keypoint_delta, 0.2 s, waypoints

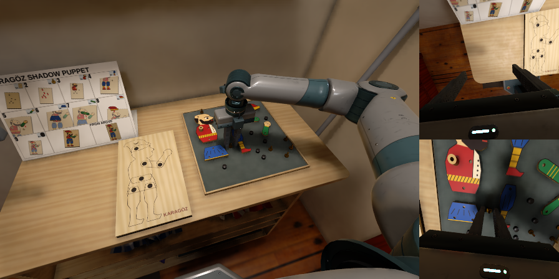R 83 573 481, 0 100 0, 96 0 27, 24. L -524 308 266, 0 100 0, 96 0 28, 128. Base. Head -16 49. Camera 603, 0 75 66, 100 0 0

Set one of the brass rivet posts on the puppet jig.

R500500500523500506477500494 L500500500 B500500500
